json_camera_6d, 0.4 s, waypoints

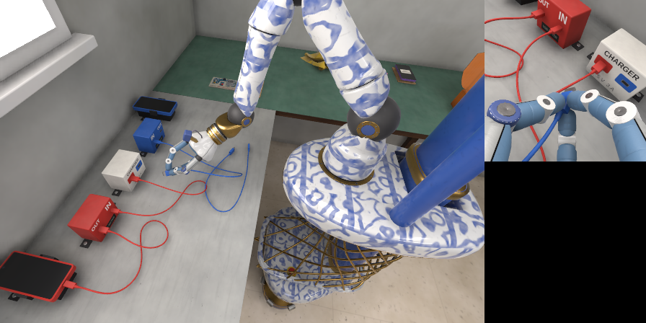R -200 23 686, -78 61 12, -32 -57 76, 6, tips 0 -9 145, 9 5 147, -10 8 146. Base. Camera 1447, 5 -64 -76
{"arm": {"position": [-0.200, 0.023, 0.686], "rotation": [-0.531, -0.558, -0.638, -0.320, -0.565, 0.760], "gripper": 0.006, "thumb": [0.000, -0.009, 0.145], "index": [0.009, 0.005, 0.147], "middle": [-0.010, 0.008, 0.146]}, "base": [0.000, 0.000, 0.000]}

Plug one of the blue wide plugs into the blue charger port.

{"arm": {"position": [-0.218, 0.004, 0.713], "rotation": [-0.522, -0.803, -0.286, -0.220, -0.197, 0.955], "gripper": 0.000, "thumb": [0.000, -0.002, 0.141], "index": [0.006, 0.003, 0.146], "middle": [-0.003, 0.001, 0.142]}, "base": [0.000, 0.000, 0.000]}
